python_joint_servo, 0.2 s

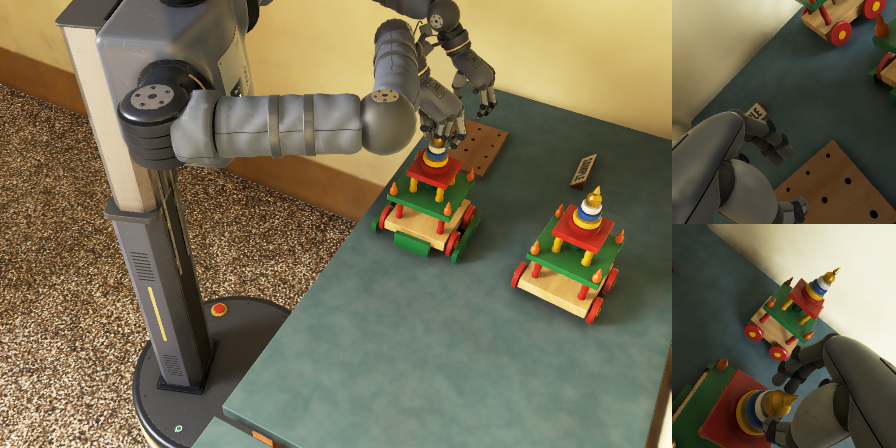R joints 92 -4 -98 92 59 -99 117, 491 103 253, 0 0 -100, 93 -36 0, 30, tips 14 24 124, 24 69 125, 6 69 125, -10 39 64, -21 38 58. L joints 52 67 -64 94 79 -44 -6, 560 351 152, 0 0 -100, -88 48 0, 40, tips 15 -19 124, 24 -74 125, 7 -74 125, -10 -40 66, -22 -39 59. Torso joints 779. Base. Camera 447 -990 1101, -10 69 -71, 99 15 0
right.servo_j([1.614, -0.074, -1.708, 1.602, 1.032, -1.732, 2.038])
right.gripper.move(0.030)
right.move_thumb(0.014, 0.024, 0.124)
right.move_index(0.024, 0.069, 0.125)
right.move_middle(0.006, 0.069, 0.125)
right.move_ring(-0.010, 0.039, 0.064)
right.move_little(-0.021, 0.038, 0.058)
left.servo_j([0.912, 1.177, -1.122, 1.643, 1.379, -0.776, -0.105])
left.gripper.move(0.040)
left.move_thumb(0.015, -0.019, 0.124)
left.move_index(0.024, -0.074, 0.125)
left.move_middle(0.007, -0.074, 0.125)
left.move_ring(-0.010, -0.040, 0.066)
left.move_little(-0.022, -0.039, 0.059)
torso.move(0.779)
base.move(0.000, 0.000, 0.000)

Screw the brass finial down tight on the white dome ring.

right.servo_j([1.585, 0.005, -1.684, 1.687, 0.952, -1.631, 1.842])
right.gripper.move(0.031)
right.move_thumb(0.015, 0.024, 0.124)
right.move_ring(-0.010, 0.040, 0.065)
right.move_little(-0.021, 0.038, 0.059)
left.servo_j([0.911, 1.174, -1.124, 1.643, 1.373, -0.773, -0.101])
left.gripper.move(0.039)
left.move_ring(-0.010, -0.041, 0.066)
left.move_little(-0.021, -0.039, 0.059)
torso.move(0.781)
